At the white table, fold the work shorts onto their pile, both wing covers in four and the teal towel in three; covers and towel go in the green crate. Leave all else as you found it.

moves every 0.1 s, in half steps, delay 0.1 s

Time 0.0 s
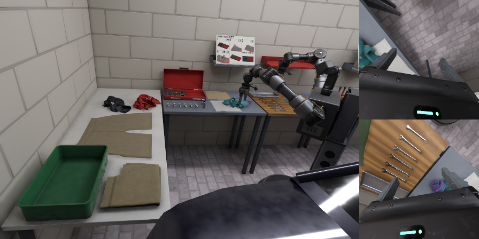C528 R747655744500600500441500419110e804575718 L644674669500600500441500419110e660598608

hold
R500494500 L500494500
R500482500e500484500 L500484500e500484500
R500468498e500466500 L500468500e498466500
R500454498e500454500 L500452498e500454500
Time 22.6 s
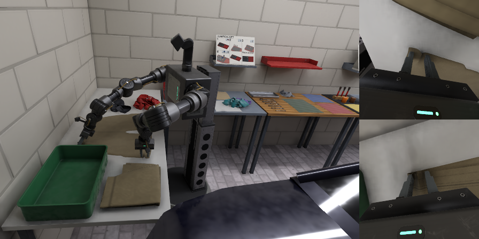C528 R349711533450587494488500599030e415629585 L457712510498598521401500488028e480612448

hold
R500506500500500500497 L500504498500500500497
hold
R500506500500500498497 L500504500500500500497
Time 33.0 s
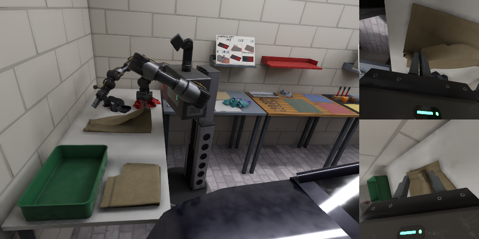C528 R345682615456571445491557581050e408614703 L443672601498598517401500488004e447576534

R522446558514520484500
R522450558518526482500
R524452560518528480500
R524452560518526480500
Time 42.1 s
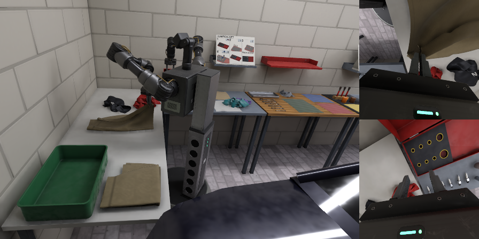C528 R482645764501599517600500493050e540569743 L449672625503599517401500517004e404573583

R492500498500498500500e494506504 L498500494500498500500
R492500498 L498500496
R492500500 L500500496
R492498498500498500500 L500500496500498500500
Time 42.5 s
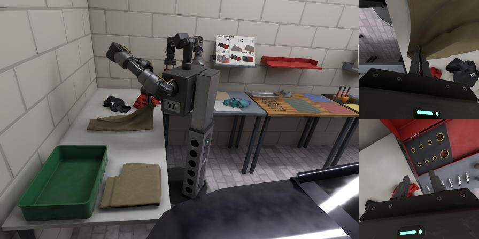C528 R481645764501599517600500494050e540570743 L448673624502599517401500516004e403573583

hold
R500500498
L500498500
hold
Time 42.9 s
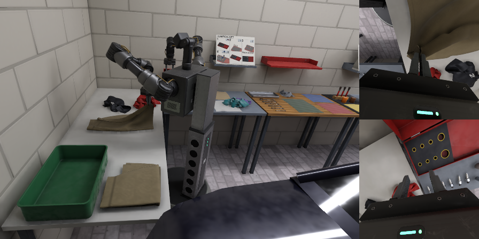C528 R481645764501599517600500495050e539570743 L448673623502599517401500515004e403573582

hold
hold
L496504506498498500500
L494510512496496500500
L490516520492496500500
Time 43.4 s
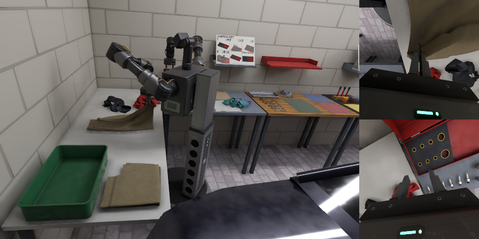C528 R481645764501599517600500495050e539570743 L448673624502599516401500514004e403573583

L486522528490494502500
L482530536488490502500
L480536540486488502500
L480540540486488502500
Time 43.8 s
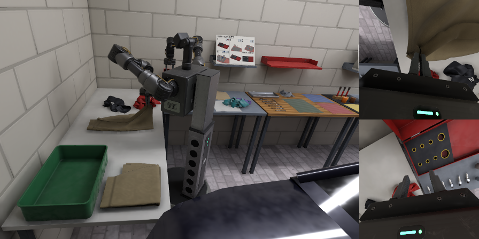C528 R481645764501599517600500495050e539570743 L445678629501600509400500509004e404577589

L480542540486488502500
L482544538484488502500
L484546536484488502500
L486548536482490500500
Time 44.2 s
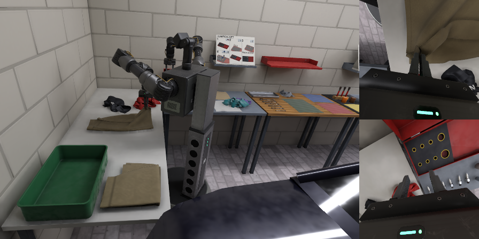C528 R481645764501599517600500495050e539570743 L441687638500600497400500500004e407585599

L488548534480492500500e536536554
L490550530480492500500
L490550528482492500500e536556550
L492546524484492500500e524564538
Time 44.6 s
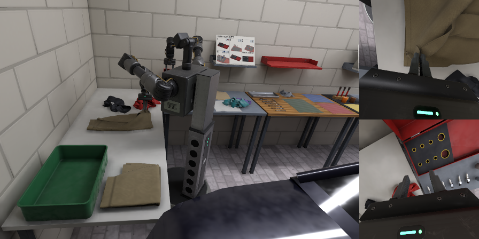C528 R481645764501599517600500495050e539570743 L438697645502598482400500493004e414594611

L494538518488494500500
L496528514490496500500
L498520508494496500500
L500510504
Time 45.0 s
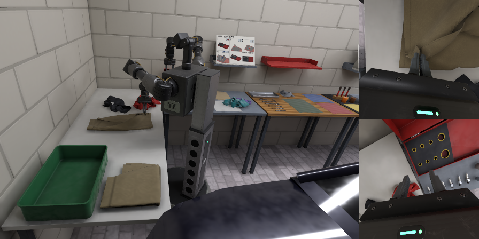C528 R480645764501599517600500495050e539570743 L436706649504596472401500489004e420605618

L500504502500500502500
hold
L500500500500500500500
L500498500500498500540
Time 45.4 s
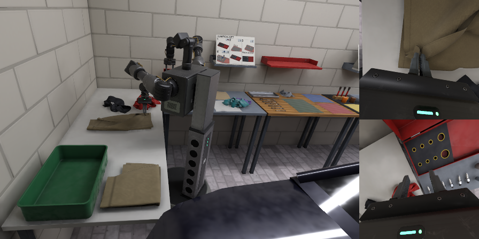C528 R481645764501599517600500495050e539570743 L436707650503596471401500488004e421606620

L500500502500500500540
L498500504500500500540
L498500504500500500540
L498496506500500500536
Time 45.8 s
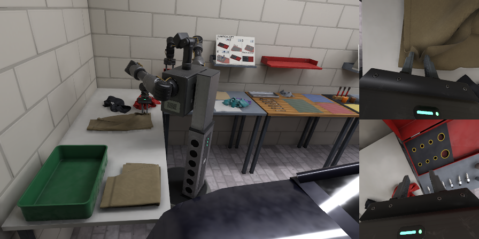C528 R481645764501599517600500495050e539570743 L436707650503596471401500488033e422606620

L500492508
L500486510
L500478512
L498468516
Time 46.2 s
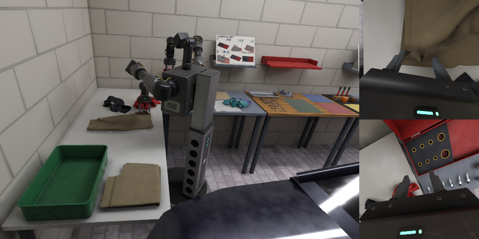C528 R481645764501599517600500495050e539570743 L436705652503596471401500488069e423605621

L494456512502500500500
L490446500508500500500
L478444480514500502500
L462446462516500502500
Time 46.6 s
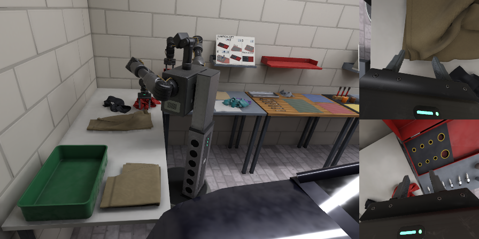C528 R481645764501599517600500495050e539570743 L435697654503596473401500488069e422599619

L450448450516500500500e432448420
L446452444514500500500e436450412
L444452440514500502500e440454406
L444450440514500502500e446458402
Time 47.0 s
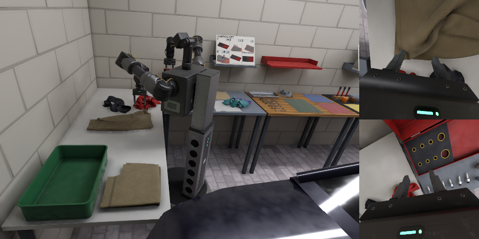C528 R480645764501599517600500495050e539570743 L425686645502599485401500488069e409588602

L444448438510500500500e456458404
L446450438506500500500e466462410
L446450438504500500500e474464412
L446452438504500500500e480466412
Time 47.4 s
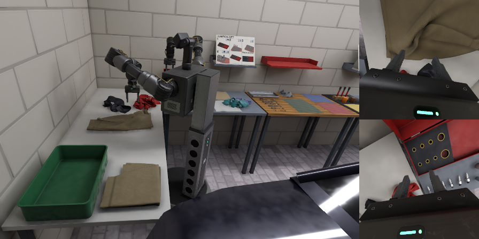C528 R481645764501599517600500495050e539570743 L414675631501600493401500488069e399580582

L446454440504500500500e484470414
L448458442504498500500e488474418
L452464444504500500500
L458468452
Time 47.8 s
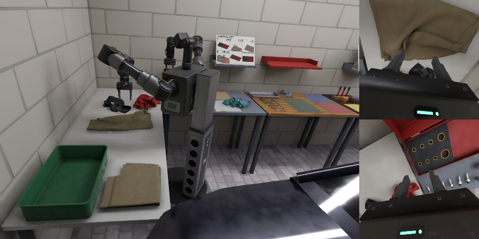C528 R481645764501599517600500495050e539570743 L403665618501600497401500488069e396573563

L464472460502500502500
L470478466
L478484474502500500500
L484490480
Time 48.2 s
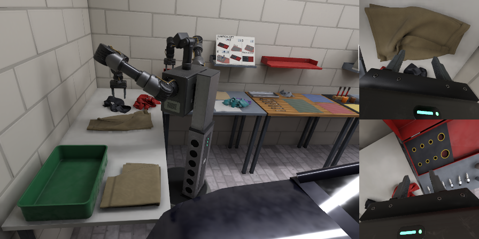C528 R481645764501599517600500495050e539570743 L395659609500600499401500488069e395571551

L490494488
hold
L498498500
L500500500
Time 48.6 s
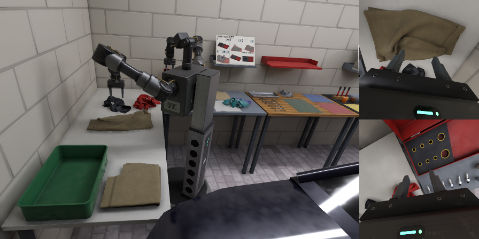C528 R480645764501599517600500495050e539570743 L393658606500600500401500488069e395570547

L500500500500500500534
L498506496502500500500
L498516490506500502500
L498528482510500502500
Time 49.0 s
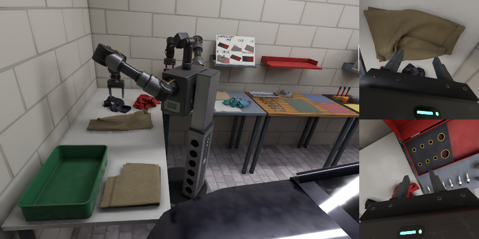C528 R481645764501599517600500495050e539570743 L392658606500600500401500488082e395571547

L496538478514500502500
L492552474520500502500e484542434
L490566470524500502500e484556420
L488576472528500502500e484572412
